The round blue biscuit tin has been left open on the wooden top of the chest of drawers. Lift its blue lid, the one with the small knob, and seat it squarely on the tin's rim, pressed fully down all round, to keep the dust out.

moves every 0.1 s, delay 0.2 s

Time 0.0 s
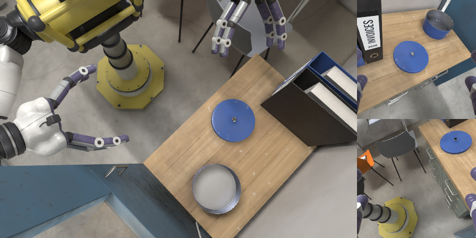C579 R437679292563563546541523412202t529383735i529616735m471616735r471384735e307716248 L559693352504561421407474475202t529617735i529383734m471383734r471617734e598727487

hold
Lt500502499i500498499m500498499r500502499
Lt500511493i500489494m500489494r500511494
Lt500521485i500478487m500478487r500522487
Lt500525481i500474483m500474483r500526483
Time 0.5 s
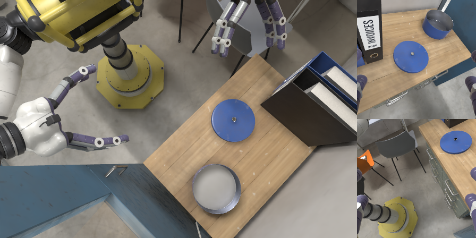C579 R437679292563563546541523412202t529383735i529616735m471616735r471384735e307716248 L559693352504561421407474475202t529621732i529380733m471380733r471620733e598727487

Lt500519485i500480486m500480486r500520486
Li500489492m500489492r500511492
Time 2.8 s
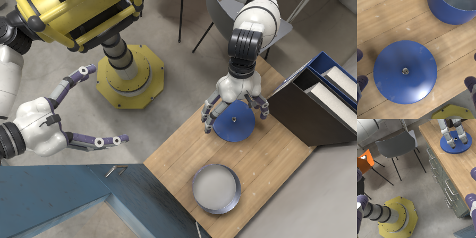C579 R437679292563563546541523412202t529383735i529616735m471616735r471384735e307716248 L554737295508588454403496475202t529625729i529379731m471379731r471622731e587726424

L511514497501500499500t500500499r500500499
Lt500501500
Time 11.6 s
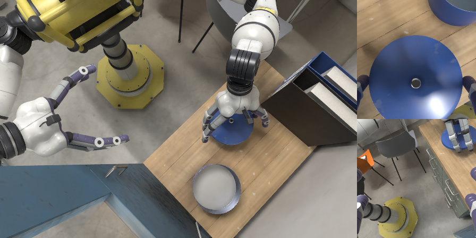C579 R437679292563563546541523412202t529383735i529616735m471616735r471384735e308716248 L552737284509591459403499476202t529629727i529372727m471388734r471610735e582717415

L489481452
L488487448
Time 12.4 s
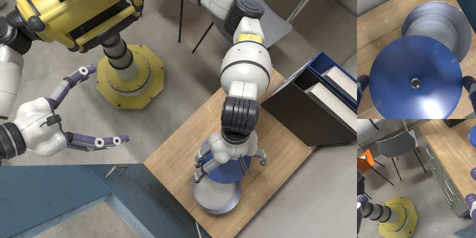C579 R437679292563563546541523412202t529383735i529616735m471616735r471384735e308716248 L543727246508592461403499476202t529629727i529372727m471389735r471610735e558702385

hold
hold
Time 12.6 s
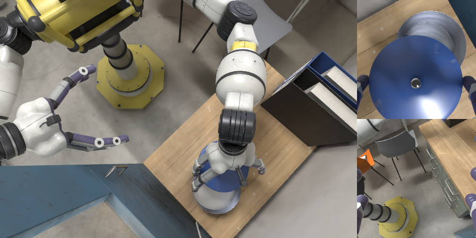C579 R437679292563563546541523412202t529383735i529616735m471616735r471384735e308716248 L541728240509592461403499476202t529629727i529372727m471389735r471610735e551701379

hold
hold
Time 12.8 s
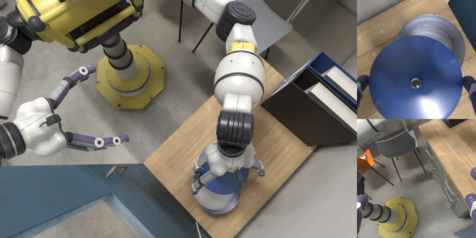C579 R437679292563563546541523412202t529383735i529616735m471616735r471384735e308716248 L541727239510591460403500475202t529629727i529372727m471389735r471610735e550700378

L499500500499500500500
L499500495
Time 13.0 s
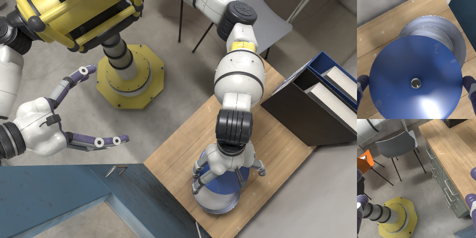C579 R437679292563563546541523412202t529383735i529616735m471616735r471384735e308716248 L542728239511591459403500475202t529629727i529372727m471389735r471610735e551701379

R500500500 L497500486
L494501476
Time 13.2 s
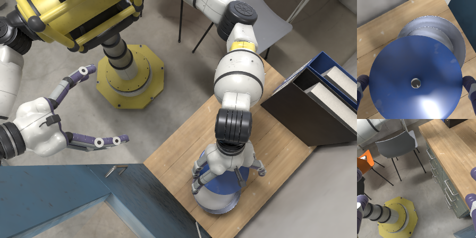C579 R437679292563563546541523412202t529383735i529616735m471616735r471384735e307716248 L541728239511590458403500475202t529629727i529372727m471389735r471610735e551701379

L491501469
L491503467
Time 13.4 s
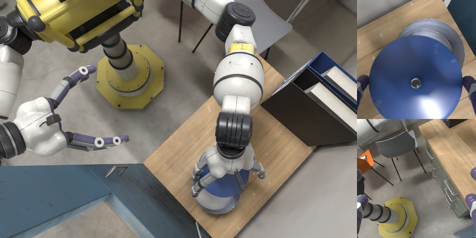C579 R437679292563563546541523412202t529383735i529616735m471616735r471384735e307716248 L541728235510590458403499475202t529629727i529372727m471388734r471610735e549701378

L492506466
L494509472
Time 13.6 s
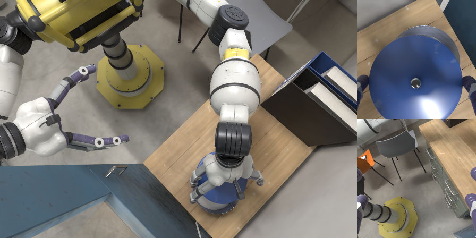C579 R437679292563563546541523412202t529383735i529616735m471616735r471384735e308716248 L539729227509591459403498476202t529629727i529372727m471388735r471610735e537697370

L496513481
L498515490
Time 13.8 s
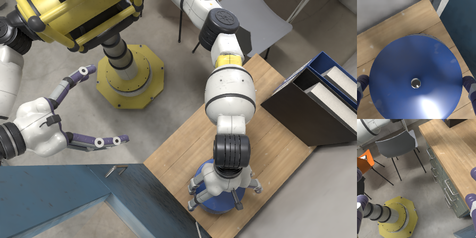C579 R437679292563563546541523412202t529383735i529616735m471616735r471384735e308716248 L538730222508591460403498476202t529629727i529372727m471388734r471610735e533695368

L500513496
L500511498
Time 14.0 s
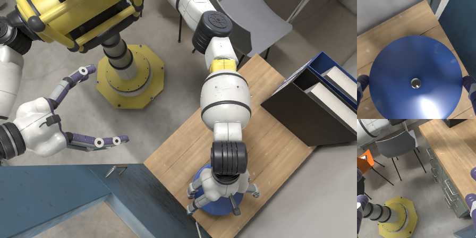C579 R437679292563563546541523412202t529383735i529616735m471616735r471384735e308716248 L537734219510591459403499475202t529629727i529372727m471389735r471610735e527696365

L500509500
L500508500
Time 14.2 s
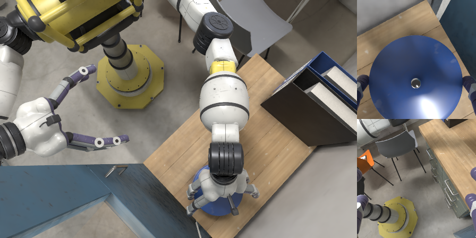C579 R437679292563563546541523412202t529383735i529616735m471616735r471384735e308716248 L537736219511591459403500475202t529629727i529372727m471389735r471610735e527697365

L500508500
L500508500
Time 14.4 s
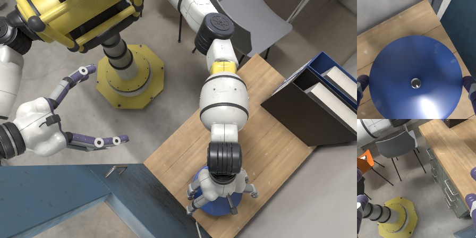C579 R437679292563563546541523412202t529383735i529616735m471616735r471384735e307716248 L537738218511590458403500475202t529629727i529372727m471389735r471610735e529699365

L500509500
L500508500
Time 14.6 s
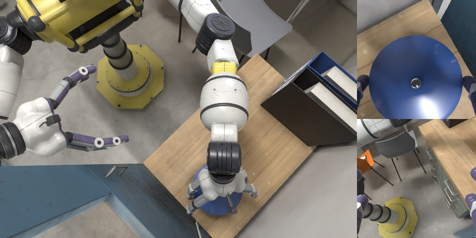C579 R437679292563563546541523412202t529383735i529616735m471616735r471384735e307716248 L537740218511590458403500475202t529629727i529372727m471389735r471610735e530700366

L500507500
L500506500
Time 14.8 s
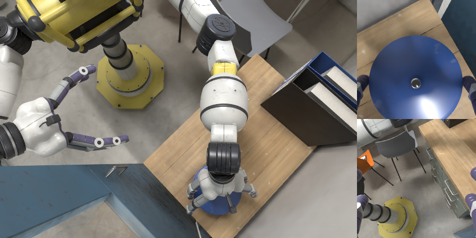C579 R437679292563563546541523412202t529383735i529616735m471616735r471384735e307716248 L537742218511590458403500475202t529629727i529372727m471388734r471610735e531702366

L500507500
L500507500
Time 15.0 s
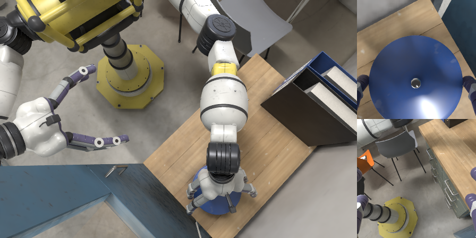C579 R437679292563563546541523412202t529383735i529616735m471616735r471384735e307716248 L537742218511590458403500475202t529629727i529372727m471388734r471610735e531702366

L500506500
hold
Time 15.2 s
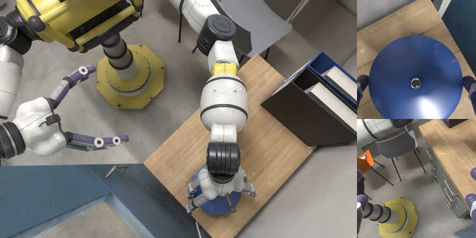C579 R437679292563563546541523412202t529383735i529616735m471616735r471384735e307716248 L537742218511590458403500475202t529629727i529372727m471388734r471610735e531702366

hold
L500504500m500507502r500493502
L500503500m500500501r500500501
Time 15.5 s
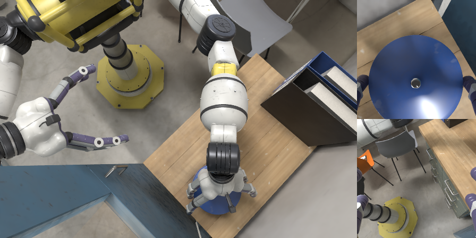C579 R437679292563563546541523412202t529383735i529616735m471616735r471384735e307716248 L537742218511590458403500475202t529629727i529372727m471388734r471610735e531702366

L500502500t500502498i500498498m500498500r500502500
Lt500505497i500495496m500497500r500504500
L500499499t500506496i500491493m500486494r500515494
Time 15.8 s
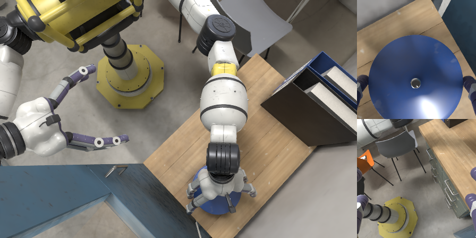C579 R437679292563563546541523412202t529383735i529616735m471616735r471384735e307716248 L537743219511590459403500475202t529629727i529372727m471387734r471611735e531702366

L500497500t500501500i500495497m500485493r500516493
L500493500t500497502i500501501m500489494r500511494
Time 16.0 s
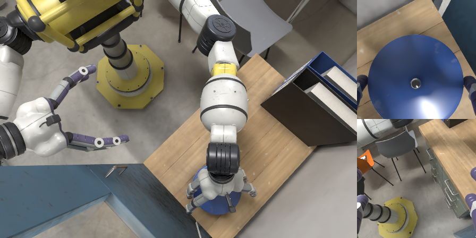C579 R437679292563563546541523412202t529383735i529616735m471616735r471384735e308716248 L537743219511590458403500475202t529631726i529370726m471385734r471613735e531702366

L500487501t500495503i500506505m500496498
L499479503i500506505
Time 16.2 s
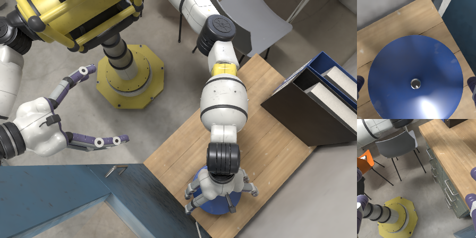C579 R437679292563563546541523412202t529383735i529616735m471616735r471384735e307716248 L537742218511590458403500475202t529633725i529365722m471373729r471626729e531702366

L498471506
L497465512
